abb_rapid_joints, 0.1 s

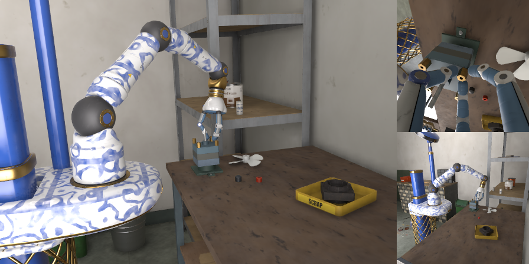R joints -42 45 -9 74 3 78 55, 461 285 117, -21 -21 -96, 92 -38 -12, 20, tips 0 -17 145, 15 10 146, -17 10 147. Torso joints 513. Base. Camera 117 -959 420, 22 95 -21, 97 -24 -5
MoveAbsJ [-42.0,45.4,-8.8,74.2,3.2,77.5,55.0], vmax, fine, tool0;
g_MoveTo 20.0;
Set_thumb [0.0,-16.9,145.5];
Set_index [14.9,9.5,146.1];
Set_middle [-16.8,9.7,147.1];
Set_torso [513.0];
Set_base [0.0,0.0,0.0];

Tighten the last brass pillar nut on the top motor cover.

MoveAbsJ [-37.8,45.3,-1.9,74.1,-1.3,77.6,28.8], vmax, fine, tool0;
g_MoveTo 22.1;
Set_thumb [0.0,-18.3,146.5];
Set_index [15.8,9.4,146.7];
Set_middle [-16.6,9.8,146.9];
